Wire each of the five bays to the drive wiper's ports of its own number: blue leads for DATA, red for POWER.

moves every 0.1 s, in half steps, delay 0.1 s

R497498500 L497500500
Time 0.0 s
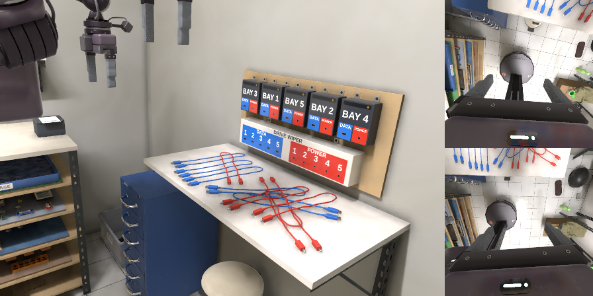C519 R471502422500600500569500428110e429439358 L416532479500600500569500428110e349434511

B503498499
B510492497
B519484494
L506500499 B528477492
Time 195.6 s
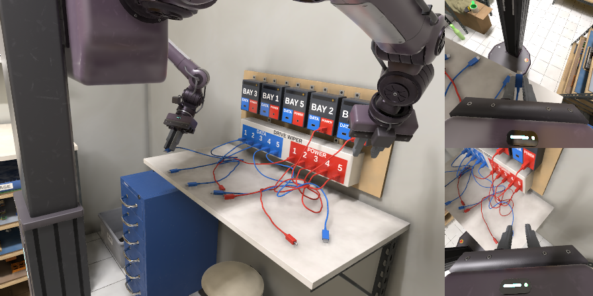C519 R579554420509579561599500486026e518476331 L455594525468577444413500549015e422487557

L545474507498442499500
L544474509500444500500
L545474507500444500500
L546474506500444500500
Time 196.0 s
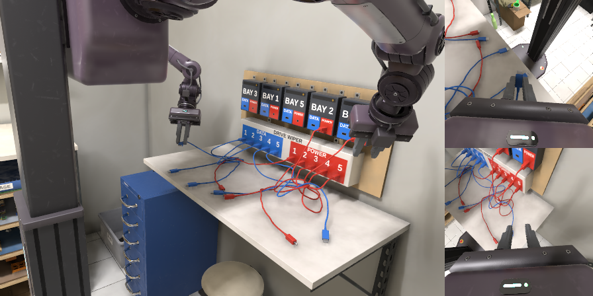C519 R579554420509579561599500486026e517476331 L467587527498577436400500502015e409487558

L546472506498442499500
L546472506498442499500
L546474506501444498500
L546474506501444498500e459492491
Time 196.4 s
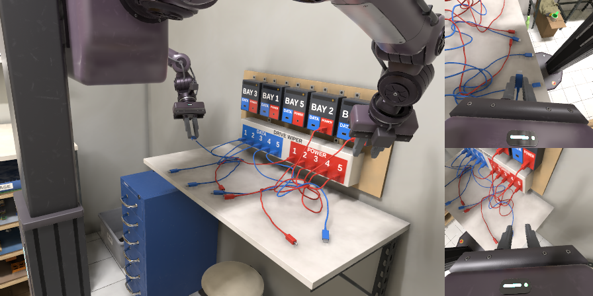C519 R579554420509579561599500486026e518476331 L478581528526576441409500460015e395488557

L545474507500442500500
L545474507498442499500
L546474506498442499500
L546472506500442500500
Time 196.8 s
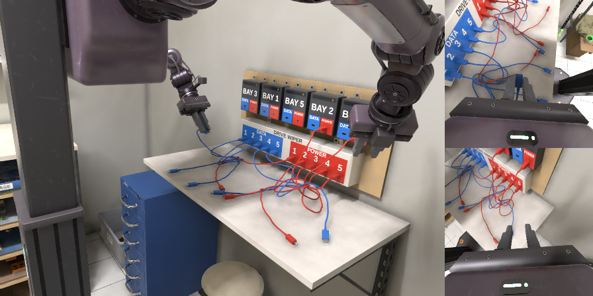C519 R579554420509579561599500486026e518476331 L487576530546577455430500428015e387487555

L545472507500444500500
L545474507500444500500
L546474506500444500500
L548472507501442498500e540508511
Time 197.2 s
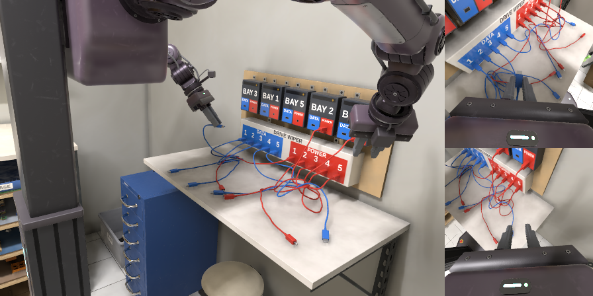C519 R579554420509579561599500486026e518476331 L499570531562576482473500404015e387488555

L546474506501442498500e556508513
L545474507500442500500
L545474507500442500500
L545474507500444500500
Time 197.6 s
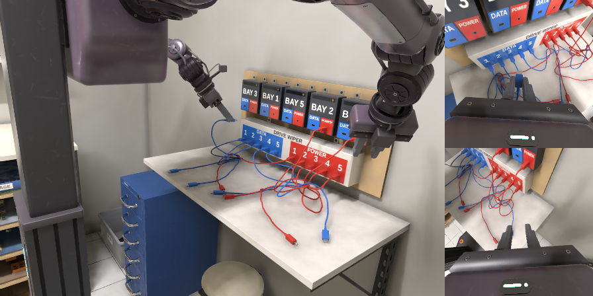C519 R579554420509579561599500486026e518476331 L510564532564576510516500401015e398490557

L544478509500448500500
L541482512500452500500
L530488510500466500500
L518494506500480500500
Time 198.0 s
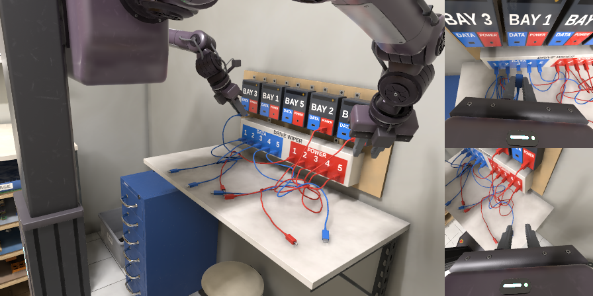C519 R579554420509579561599500486026e518476331 L520560534555576534553500415015e420495556

L505498504
L498500503
L496500502500500500500
hold
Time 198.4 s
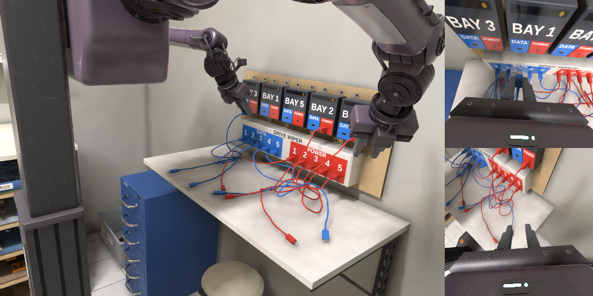C519 R579554420509579561599500486026e517476331 L524559535552576539560500420015e426496555

hold
hold
hold
hold
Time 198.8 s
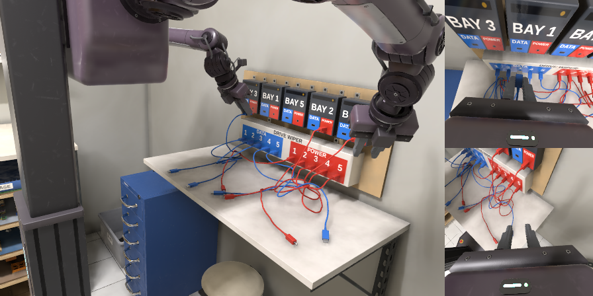C519 R579554420509579561599500486026e517476331 L523559535552576539560500420015e427496554

hold
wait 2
L514500518499500507500e522490497
L531498535497500513500
L539496538497498510500
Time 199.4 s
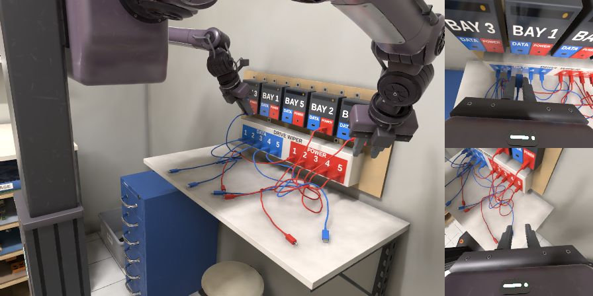C519 R579554420509579561599500486026e517476331 L526559538549578539560502420015e428495554

L534498531
L526498525
L517496518
L513498513
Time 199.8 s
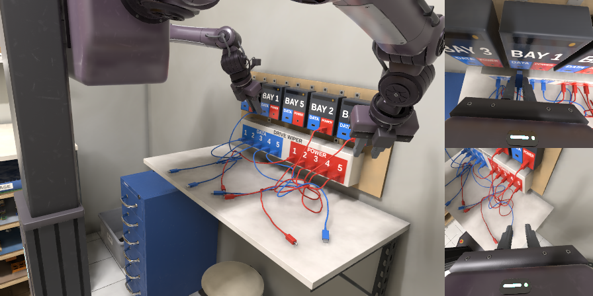C519 R580554420509579561599500486026e517476331 L533559544546580539561503421015e434494553

L513498510
L510500510
L511500511
L516502515501500498500
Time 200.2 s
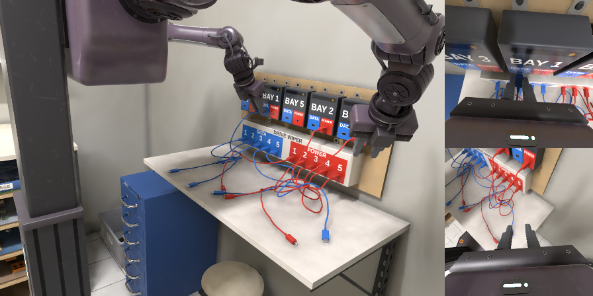C519 R579554420509579561599500486026e517476331 L536559546546580538561503421015e436494552

L520502520
hold
L517502518
hold
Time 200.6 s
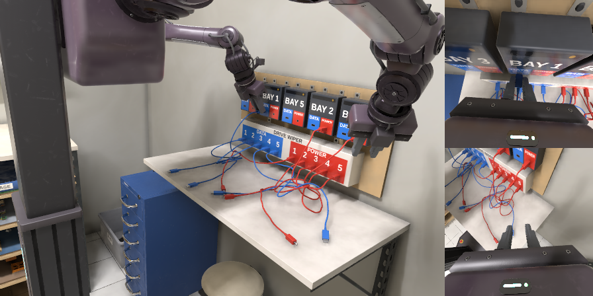C519 R578554420509579561599500486026e518477331 L536559546545581538560503420015e437494552

hold
L517502518
hold
L518502519
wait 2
L507500511
L498500503e492494504
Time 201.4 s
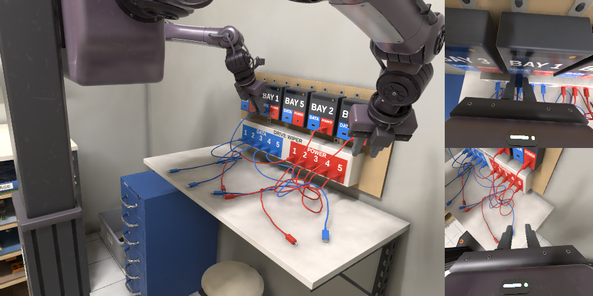C519 R579554420509579561599500486026e518477331 L536559546545581538560503420015e437494552

L496498499
L494498498
L494498498
hold
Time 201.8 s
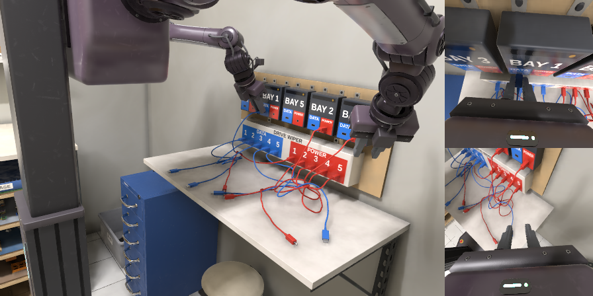C519 R580554421508579561599500486026e518476331 L536559546546580539561503421015e436494552

hold
hold
hold
L497498500498500503500
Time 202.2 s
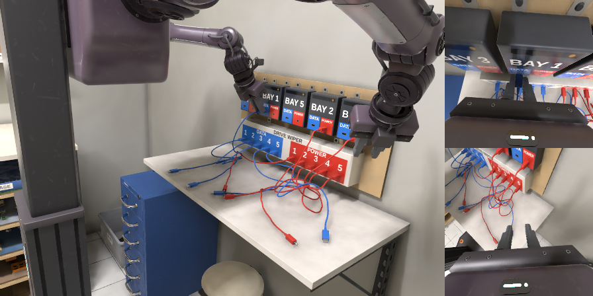C519 R579554420509579561599500486026e517476331 L536559546547580539561503421015e435494552

L500496503494500508500
L504496505493500509500
L507496508494500508500
L508498509
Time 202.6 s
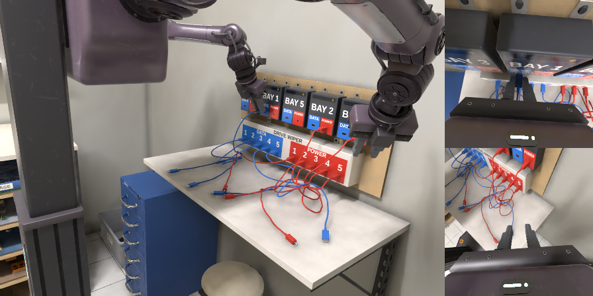C519 R579554420509579561599500486026e517476331 L536559546542584535561503420015e438493552

L511500511502500501500
L515500514
L518500516
L518500519
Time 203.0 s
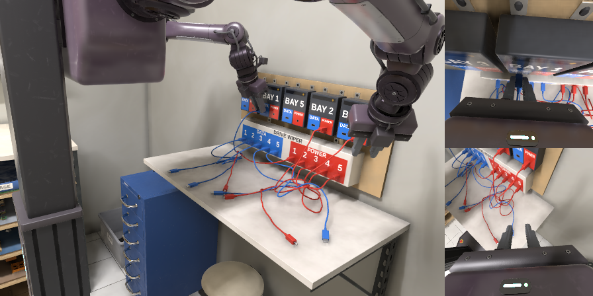C519 R579554420509579561599500486026e518476331 L536559546540585534560503420015e440493551

hold
hold
hold
hold
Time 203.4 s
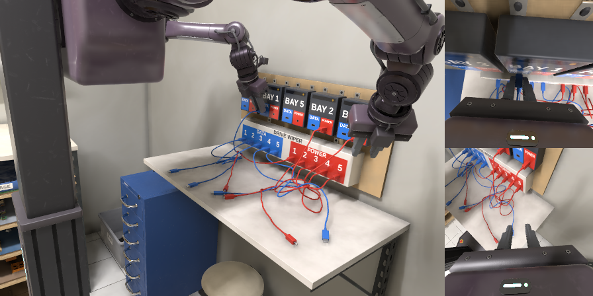C519 R578554420509579561599500486026e518476331 L536559546539586533560503420015e440493550

hold
L519500518
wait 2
L508500509
L499498502
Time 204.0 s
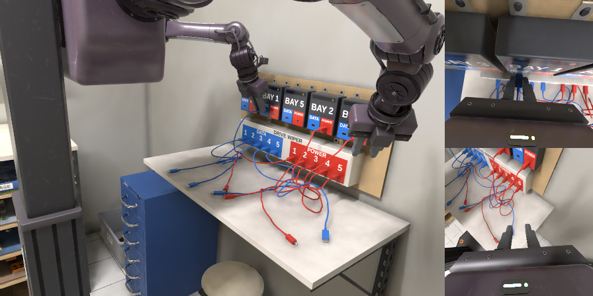C519 R579554420509579561599500486026e518476331 L536559546539586533560503420015e441493550

L496498499
L494496498
L494496498
hold
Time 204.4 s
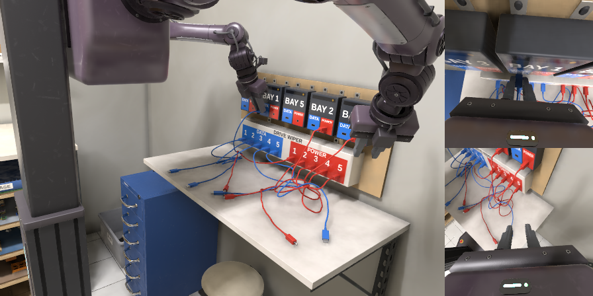C519 R580554421508579561599500486026e518476331 L536559546541585534560503420015e439493551

hold
hold
L500498503502500497500
L505502506505500494500
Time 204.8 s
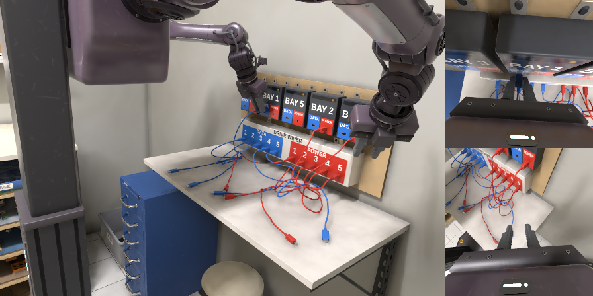C519 R579554420509579561599500486026e517476331 L536559546541584535560503420015e438493551

L510502510506500492500
L513504513506500492500
L516504515506500492500
L519504518
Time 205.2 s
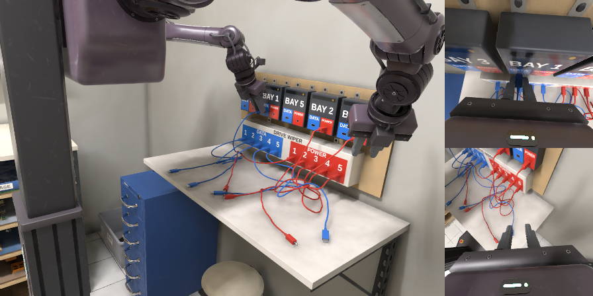C519 R578554420509579561599500486026e518476331 L536559546545581537560504420015e437494551

L518504516
L516504515498498499500
hold
hold
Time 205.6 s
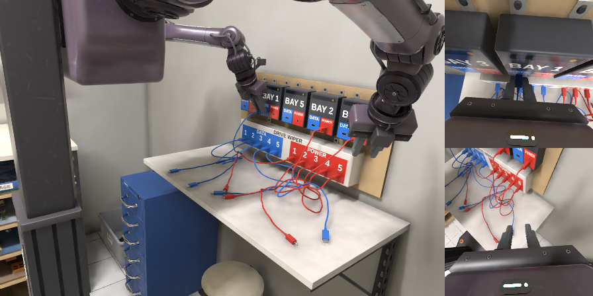C519 R578554420509579561599500486026e518476331 L537559547544582537560504420015e438494551

hold
L508500509
L502498504
L500498503
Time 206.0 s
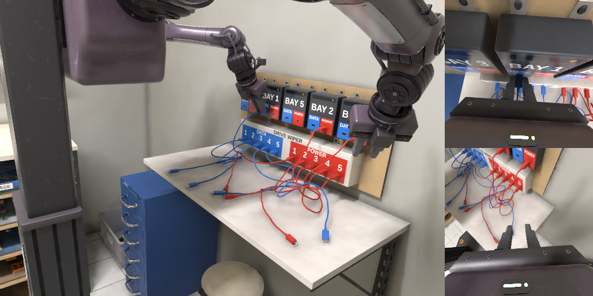C519 R579554420509579561599500486026e518476331 L537559547544581537560504420015e438494551

hold
hold
hold
L500498503
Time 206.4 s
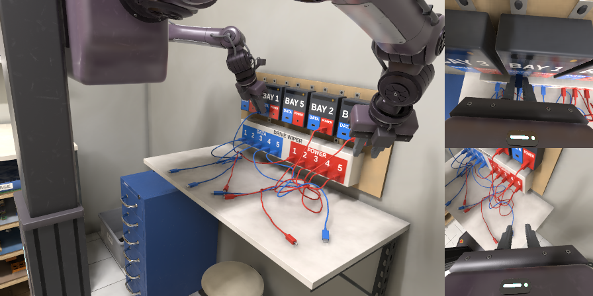C519 R579554420509579561599500486026e518476331 L537559547545581538561503420015e437494552

L499498502
L496498499
L494498498
hold
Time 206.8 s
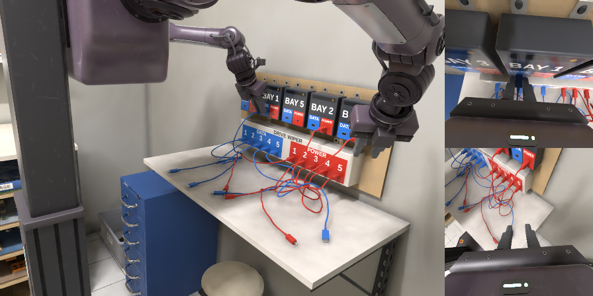C519 R580554420509579561599500486026e518476331 L537559547545581538561503421015e437495552

hold
L492498497500500500512
hold
hold
hold
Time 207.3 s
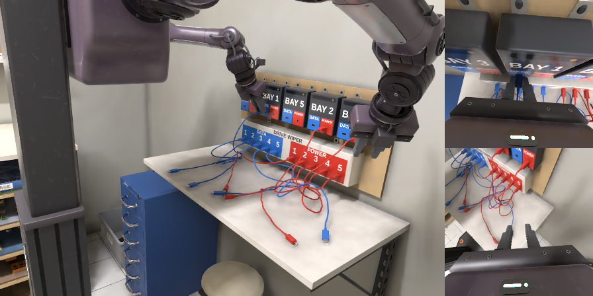C519 R579554420509579561599500486026e517476331 L537560547546581538561503421015e436495552

hold
L497498500
hold
hold
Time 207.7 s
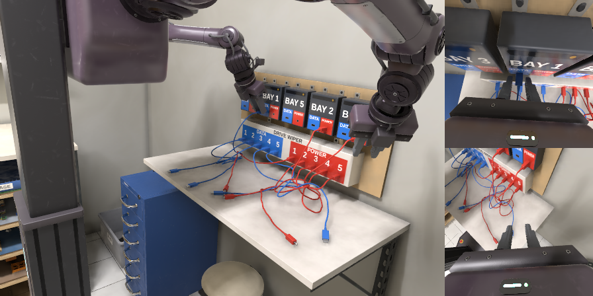C519 R579554420509579561599500486026e517476331 L536559546545581538561503421027e436495552

hold
hold
hold
L488486493500502500503
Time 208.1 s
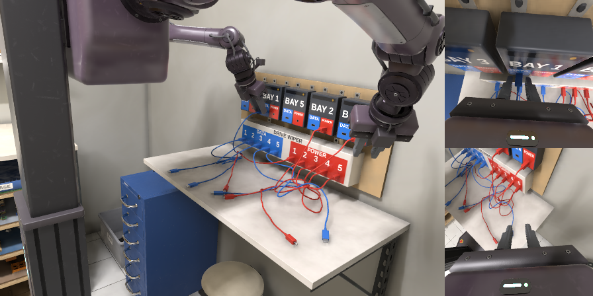C519 R579554420509579561599500486026e517476331 L536559546545581538561503421027e436495552

L478476486500504500500e492486507
L463474479500514500500
L448478472500528500500
L438490469498542499500
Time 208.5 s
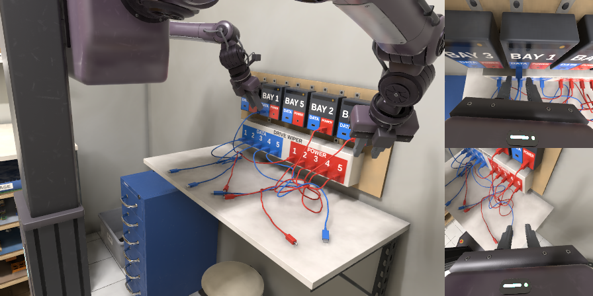C519 R580554420509579561599500486026e517476331 L531555542548581534554503416030e432492554

L432506467498552499500
L430512469500556500500
L435514470500556500500
L439514471498558499500
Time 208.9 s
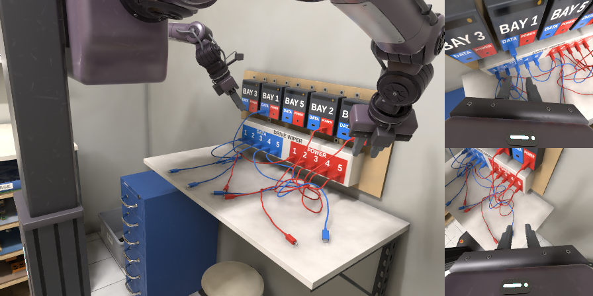C519 R579554420509579561599500486026e517476331 L516556536557581513518503402030e411491558

L440514473498558499500
L440514473498556499500
L441512475498558499500e453484492
L443514479500558500500e469486494
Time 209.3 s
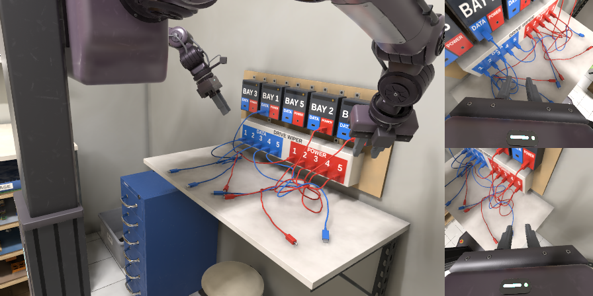C519 R579554420509579561599500486026e518476331 L504559529558580486474502403030e393488556

L446512481500556500500e482488497
L449514481500556500500
L452514480498558499500
L452512483498558499500
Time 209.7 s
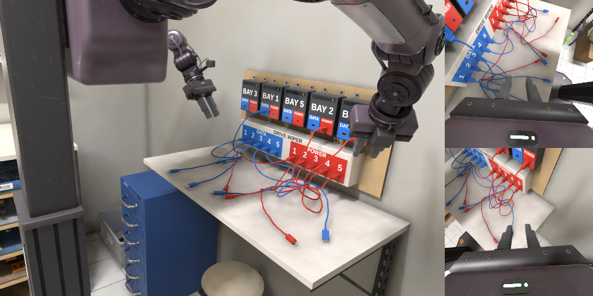C519 R579554420509579561599500486026e518476331 L493562526549580466440502420030e387486555

L454512484500556500500
L457514487499556502500
L460514487499558502500
L461512488500558500500
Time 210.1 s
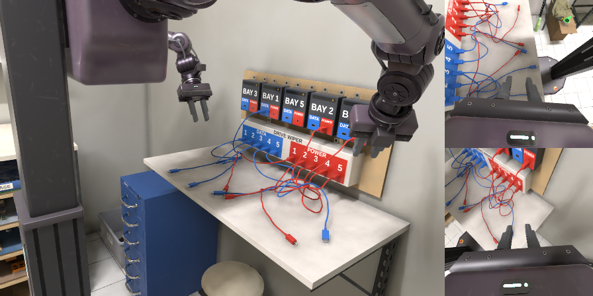C519 R579554420509579561599500486026e518476331 L484565522530580447412502453030e391486556

L462512491500556500500
L463514492502556501500e565494510
L465512493502558501500e572490508
L469512494500558500500e579478506
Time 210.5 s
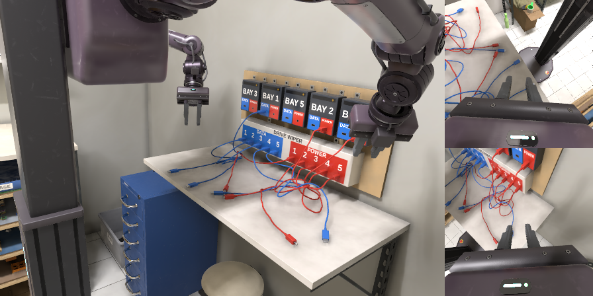C519 R579554420509579561599500486026e518476331 L475569520501580440400501500030e403486558

Re503506502 L471514495500558500500e583464501
L473514499500556500500e586454496
L473512499500556500500e587454489
L476512502502556501500e587466482
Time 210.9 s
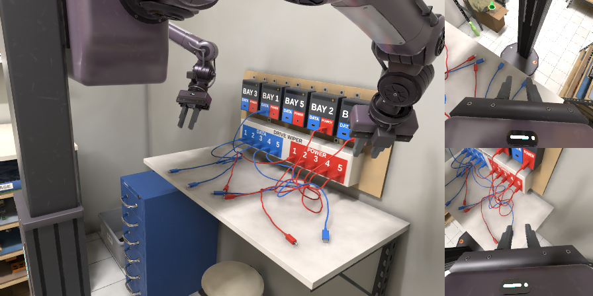C519 R579554420509579561599500486026e517477331 L469572519475579445410501543030e419479558

L476514504502556501500
L479520504500554500500
L482528504500548500500
L486550502500534500500
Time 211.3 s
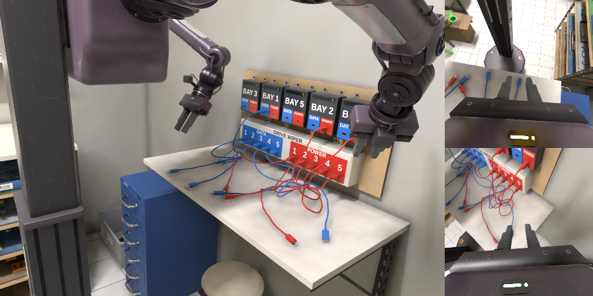C519 R579554420509579561599500486026e517477331 L465576520454579460435501576030e436474554

L490570503500520500500
L495586504500510500500
L497590500
L498570499
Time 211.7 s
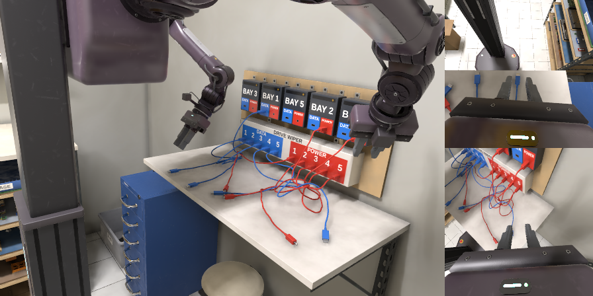C519 R579554420509579561599500486026e517476331 L464592521448579467446500584030e446482550

L497542500
L497520500
L497508500501500498500
L497502500
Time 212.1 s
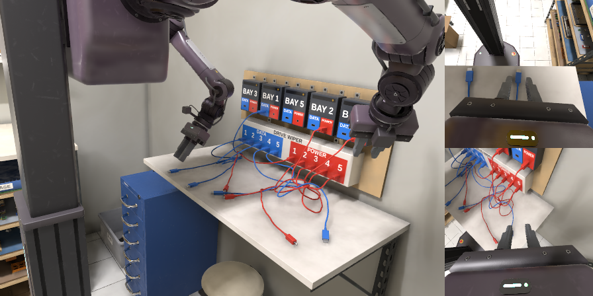C519 R579554420509579561599500486026e517476331 L464601521449579467446500584030e449489547

hold
hold
L494508498
L491518495
L488532493499500502500
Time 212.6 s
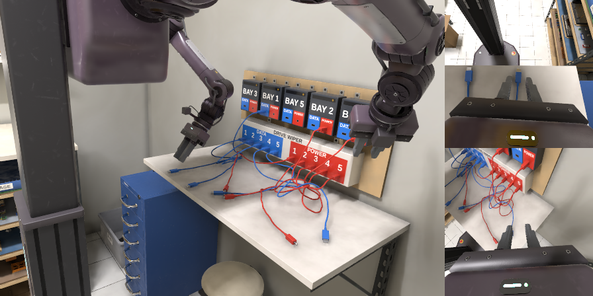C519 R579554420509579561599500486026e517476331 L464601521449579467446500584030e449490547

L486540492
L488536493
L491524495500500500500
L494512498
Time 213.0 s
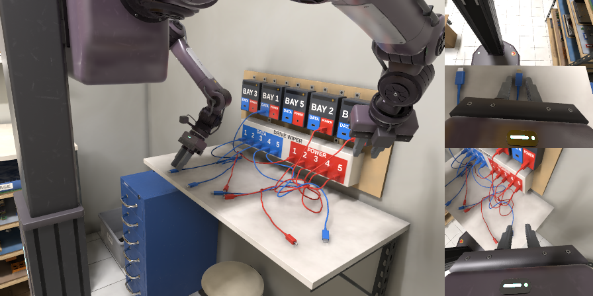C519 R579554420509579561599500486026e517477331 L461609519448579467446500584030e450495544

hold
hold
L496502499500500500470
hold
hold
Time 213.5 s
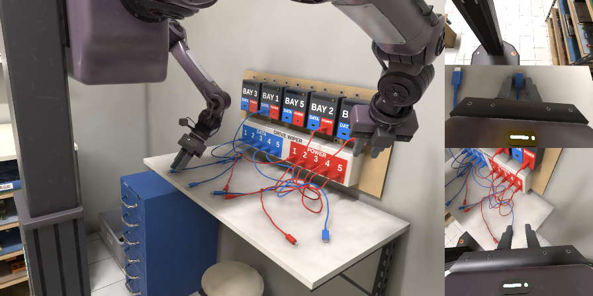C519 R579554420509579561599500486026e517476331 L461611519448579467446500584030e450497544

hold
hold
hold
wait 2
L497486500
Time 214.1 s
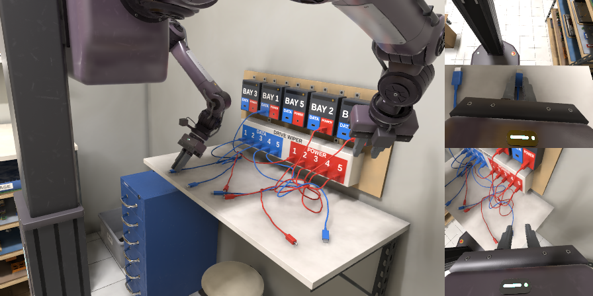C519 R579554420509579561599500486026e517477331 L461611519448578467446500584015e450497544

L499470502500496500500
L504450508500482500500
L510440513500470500500
L517440518500458500500
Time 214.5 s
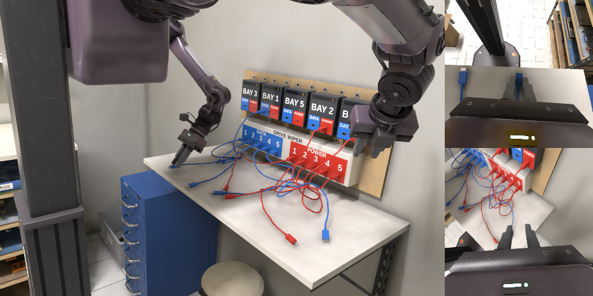C519 R579554420509579561599500486026e517477331 L461606519449578465444500583015e447493547

L521444522500448500500
L523448523498444499500
L524452521498444499500
L526454522500444500500
